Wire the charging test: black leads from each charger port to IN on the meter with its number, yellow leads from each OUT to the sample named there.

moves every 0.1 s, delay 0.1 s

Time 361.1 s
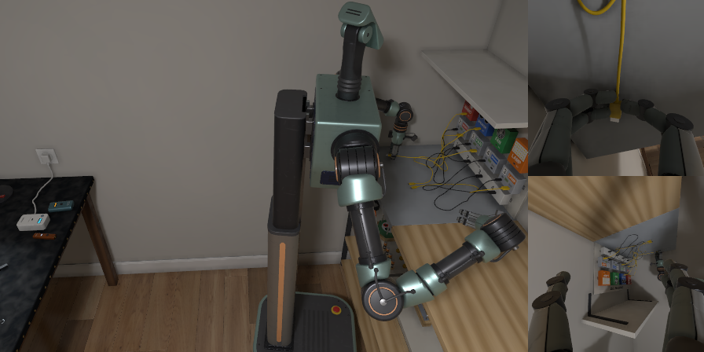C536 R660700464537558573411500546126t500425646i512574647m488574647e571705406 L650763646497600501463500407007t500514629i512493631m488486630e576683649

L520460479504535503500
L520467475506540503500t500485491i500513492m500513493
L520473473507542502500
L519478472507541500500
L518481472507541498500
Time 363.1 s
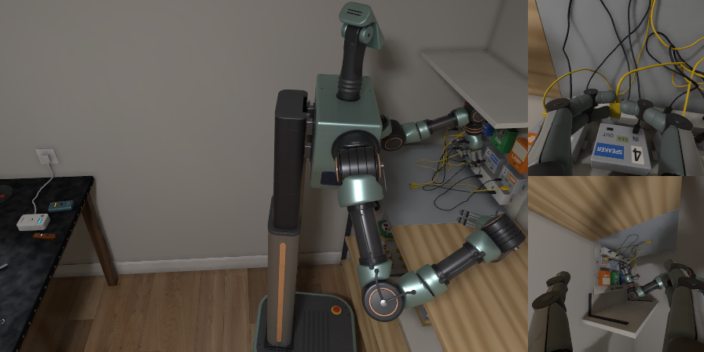C536 R660700464537558573411500546126t500425646i512574647m488574647e570705405 L712738587515599495491507599005t500512628i512493631m488487631e627702591

L528516501501500501500t500482488m500517490
L517513503
L509507503500499500500i500518488m500518489
L503502502
Lt500486491i500515490m500515490
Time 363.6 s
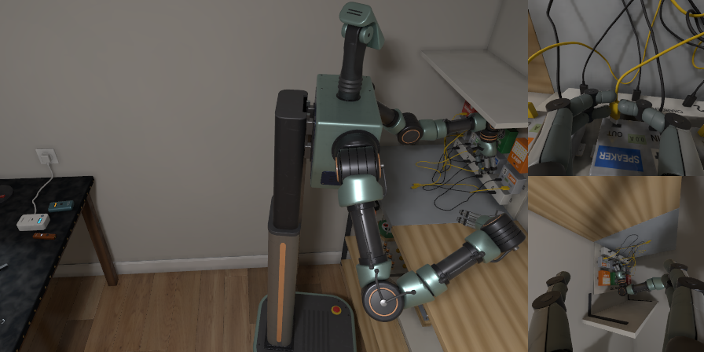C536 R660700464537558573411500546126t500425646i512574647m488574647e570705405 L722744588514599495491506599005t500511628i512493632m488486632e634694588

Lt500487492i500514491m500514491
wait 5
L499499501
L499500502
hold
hold
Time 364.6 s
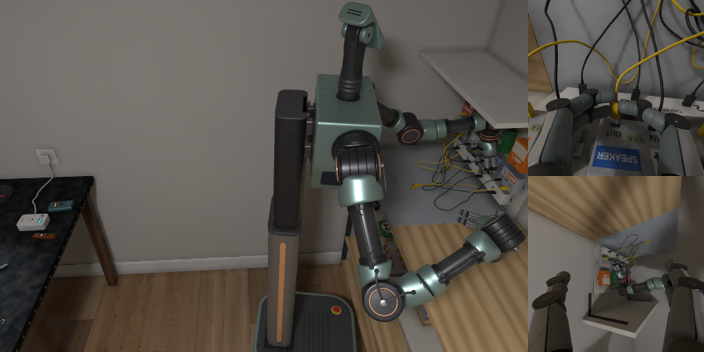C536 R660700464537558573411500546126t500425646i512574647m488574647e570705405 L722744588514599495490506599005t500511628i512493632m488486632e634694588

hold
L489491499
L478484499500500499500
L465480502500499498500
L458481506499497498500t500484490i500516489m500516490
L450486514498491497500t500483488i500518488m500518488
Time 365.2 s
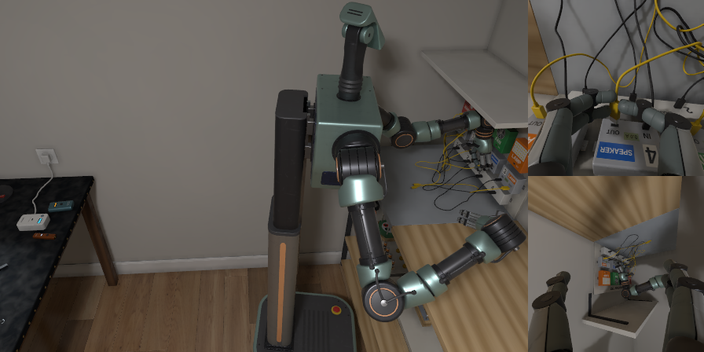C536 R660700464537558573411500545126t500425646i512574647m488574647e570705405 L710737589517599496489506599005t500511628i512493632m488486632e624704593

L444493521496482497500t500482487i500519487m500519487
L446499527496472498500
L455503529497463498500
L463506529499458499500
L467507528499456500500
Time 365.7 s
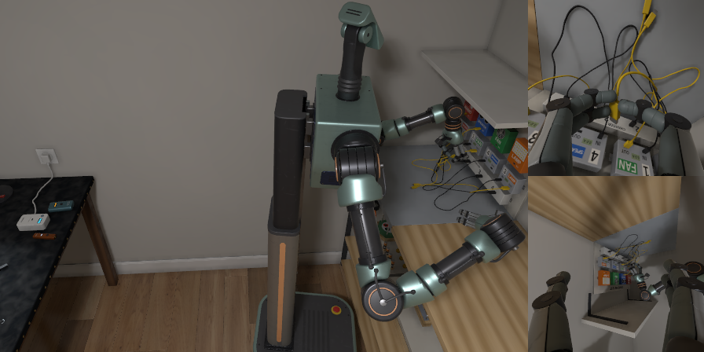C536 R660700464537558573411500546126t500425646i512574647m488574647e570705406 L687736600523597501447512584005t500511628i512493632m488486632e601712614

L472508524499457500500
L474510523499457501500
L476511522499456502500
L478511522499457502500
L479512521499457502500
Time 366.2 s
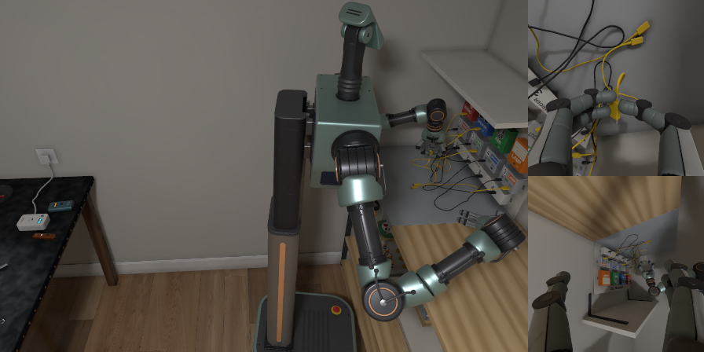C536 R660700464537558573411500546126t500425646i512574647m488574647e570705406 L673741612515598515404511524005t500511628i512493632m488486632e591709623

L480513520498457502500m500519488
L480514519498457502500t500485491i500516490m500516490
L479516519497456502500t500484490i500516489
L479516518496457501500t500482488i500518488m500518488
L480517518496457500500t500481487i500519487m500519487
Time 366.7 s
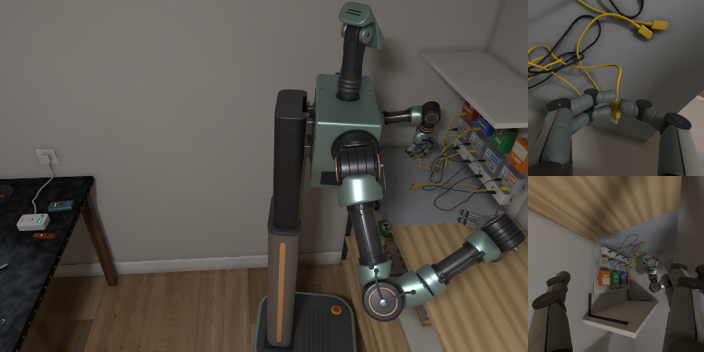C536 R660700464537558573411500546126t500425646i512574647m488574647e570705406 L663749623498599516414507450004t500511628i512493632m488486632e586705631

L480520518495458499500
L480524517494457497500
L482525515495461497500
L485525512495468496500
L489524509497477496500t500483489i500518488m500518489
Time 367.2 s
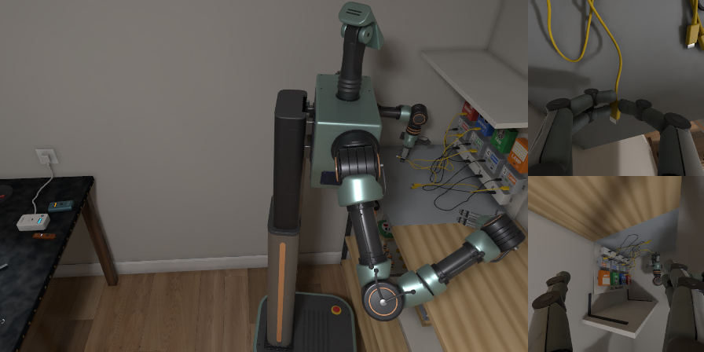C536 R660700464537558573411500546126t500425646i512574647m488574647e570705406 L653761631494600504469502405004t500511628i512493632m488486632e577696641

L493520505498487497500t500486492i500515491m500515491
L496514502499494498500
hold
Li500515490
hold
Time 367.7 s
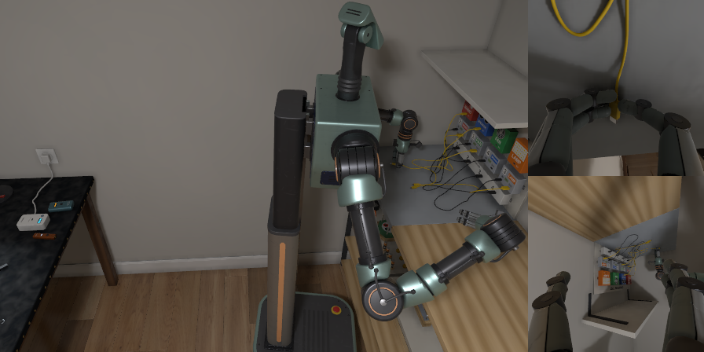C536 R660700464537558573411500546126t500425646i512574647m488574647e571705406 L651769633497600500486500401004t500511629i512493632m488486633e575695641

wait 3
L499499499
hold
hold
L500500499
L500501499t500487491
Lt500492494i500508493m500510493
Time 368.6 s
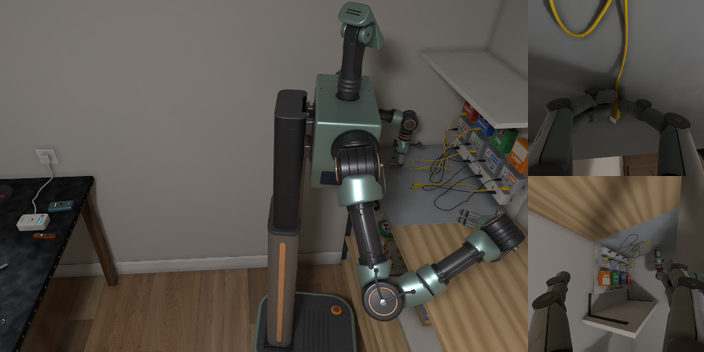C536 R660700464537558573411500546126t500425646i512574647m488574647e571705406 L651769632497600500486500401004t500511629i512493632m488486633e575696641

Lt500502499i500496497m500501496
Lt500510502i500488498m500494498
Lt500511502i500487499m500493498
Lt500509501m500493500
Lt500503499m500497500
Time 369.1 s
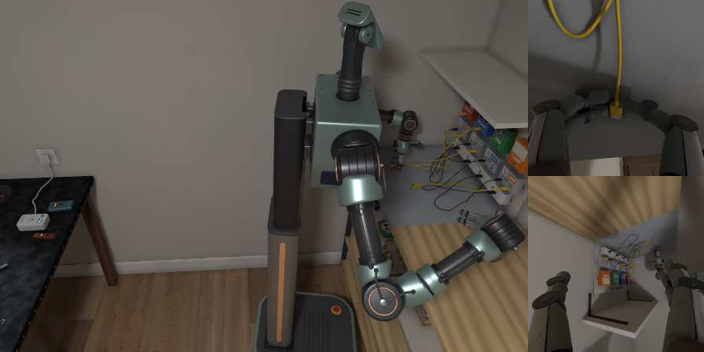C536 R660700464537558573411500546126t500425646i512574647m488574647e571705406 L651769632497600500486500401023t500521630i512481630m488481630e575696641

Lt500500499i500499500
hold
L498499499
L498499498
hold
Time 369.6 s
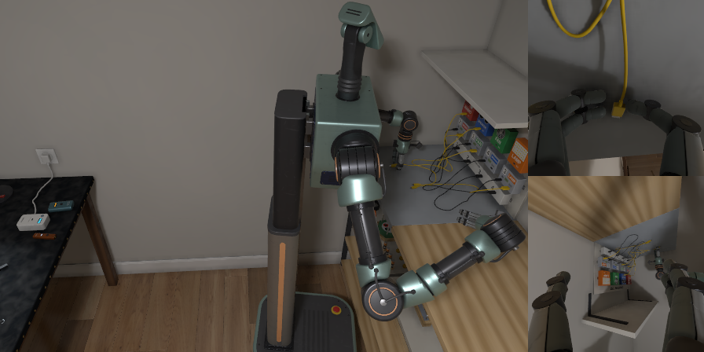C536 R660700464537558573411500546126t500425646i512574647m488574647e571705406 L651769632497600501486500401025t500521629i512479630m488480630e575696641

L499499498
hold
hold
hold
hold
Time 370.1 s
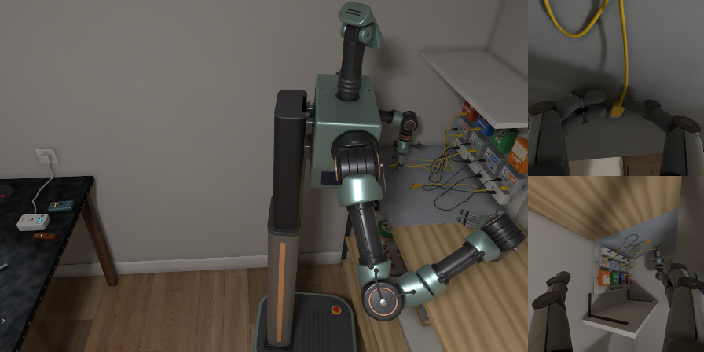C536 R660700464537558573411500546126t500425646i512574647m488574647e571705406 L651769632497600500486500401025t500521629i512479630m488480630e575697640

hold
L498499500499503496500
L497499499499507491500
L496499499498509489500t500497499i500502499m500502499
L496498498497509489500t500499500i500502500m500502500
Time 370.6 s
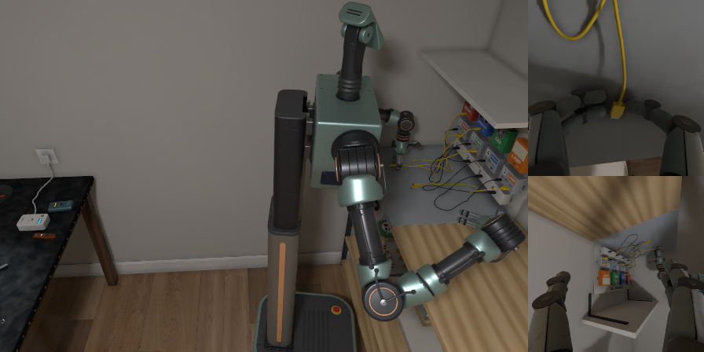C536 R660700464537558573411500546126t500425646i512574647m488574647e571705406 L650770632507600499478501402024t500521629i512480630m488480630e571690646

L497498499497508490500t500496499i500503499m500503499
L498499498497507491500t500493497i500505498m500505498
L498499498498505494500t500501501i500499501m500499501
Lt500503502i500499501m500498501
hold
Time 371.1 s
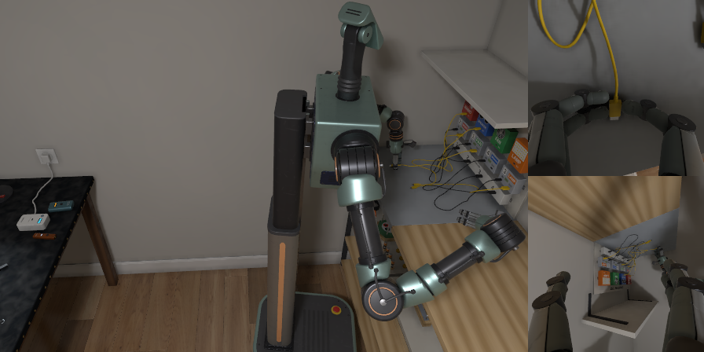C536 R660700464537558573411500546126t500425646i512574647m488574647e571705406 L650769631519598494468500405019t500518629i512482630m488482630e569678652

hold
hold
hold
hold
hold
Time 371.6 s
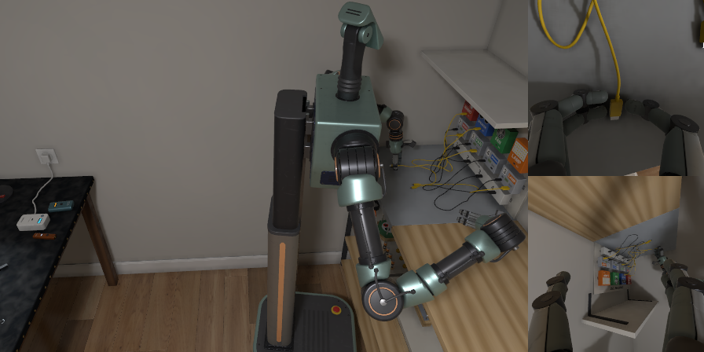C536 R660700464537558573411500546126t500425646i512574647m488574647e571705406 L650769631519598494468500405021t500520629i512482630m488481630e569678652

hold
L499499500
hold
hold
Lt500494500i500504500m500505500
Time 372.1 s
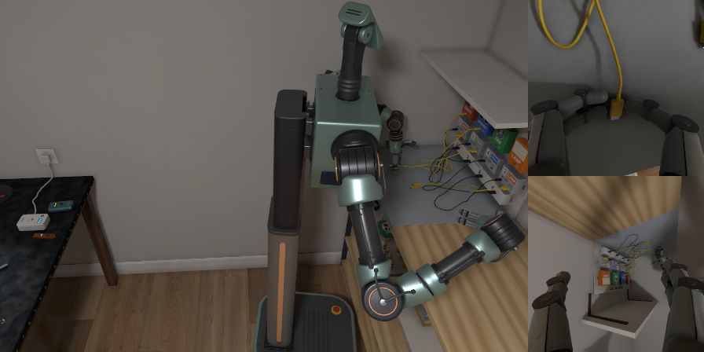C536 R660700464537558573411500546126t500425646i512574647m488574647e571705406 L650769631519598494468500405021t500520629i512482630m488481630e569678652

hold
Li500504500
Lt500497500i500504500m500505500
Lt500497500i500504500m500505500
Lt500502500i500504501m500499500
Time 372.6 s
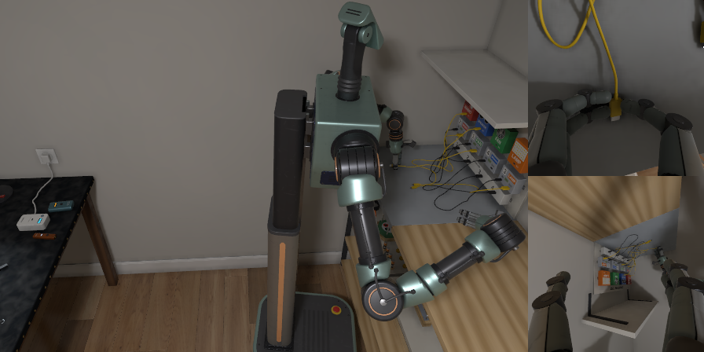C536 R660700464537558573411500546126t500425646i512574647m488574647e571705406 L650769631519598494468500405010t500514630i512488630m488486631e569678652

Li500504500m500499499
Li500505500
Li500505500
Li500505500
Lt500492496i500504497m500505498
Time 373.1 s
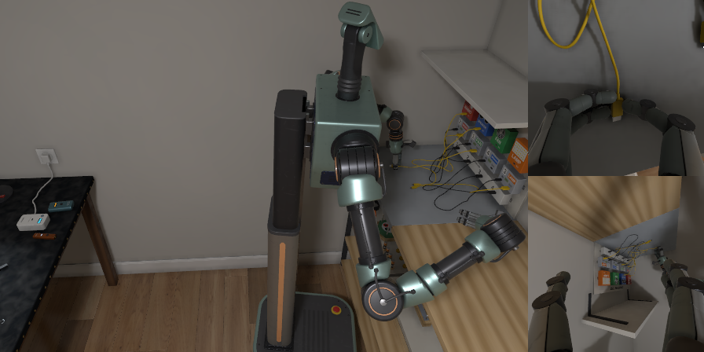C536 R660700464537558573411500546126t500425646i512574647m488574647e571705406 L650769631519598494468500405010t500516630i512494631m488486630e569678652

Lt500487493i500507495m500509496
Lt500489494i500506495m500507497
Lt500488493i500509494m500508496
Lt500487492i500511493m500510496
Lt500485490i500512492m500511495
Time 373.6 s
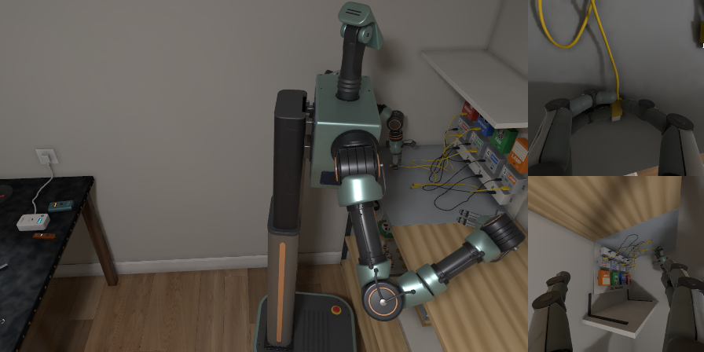C536 R660700464537558573411500546126t500425646i512574647m488574647e571705406 L650769631519598494468500405008t500515630i512493631m488487629e569678652

hold
L500500500501500502500
L500500500502500506500
L500500500503500509500
L501501500504499511500
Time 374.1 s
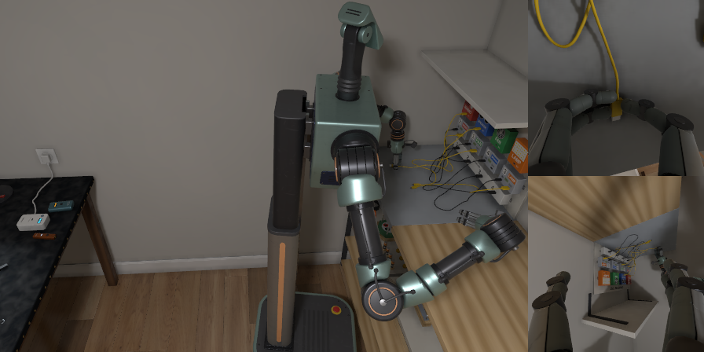C536 R660700464537558573411500546126t500425646i512574647m488574647e571705406 L650769631512599496468500405007t500515630i512493631m488487630e570685648

L501501500504499511500
L500501499504500510500
L499500499503500508500
hold
hold
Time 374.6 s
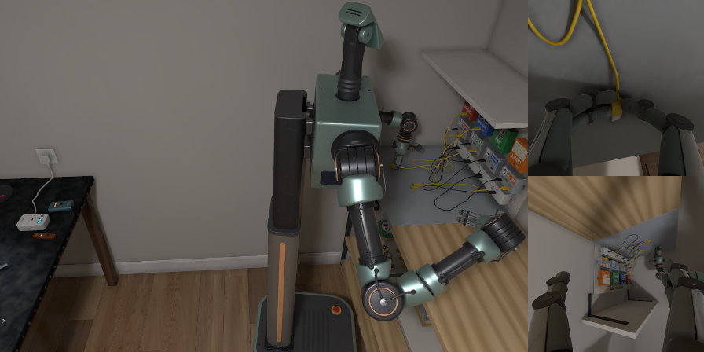C536 R660700464537558573411500546126t500425646i512574647m488574647e571705406 L650770631496600501469500405007t500515630i512493631m488487630e574698640

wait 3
L499500500
hold
hold
L499501500500500501500t500486491i500510494m500509496
L499503500t500490493i500507495m500507497
L499504500t500491495i500506497m500505498
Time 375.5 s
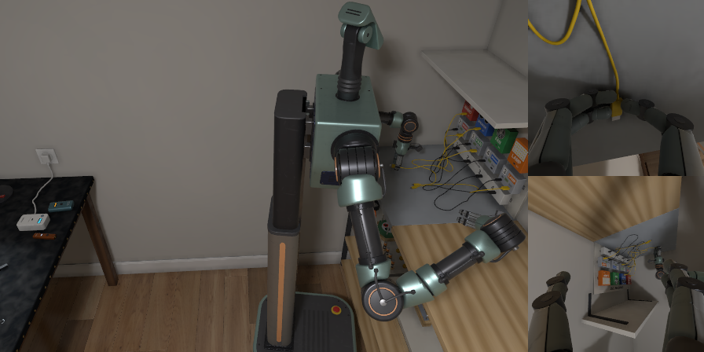C536 R660700464537558573411500546126t500425646i512574647m488574647e571705406 L650770631496600501469500405008t500514629i512492631m488487630e575698639

L499505500t500493496i500505497
L499506500t500494497i500505497m500505497
L499506500t500496499i500505497m500504498
Li500504497m500504499
Lt500497500i500504498
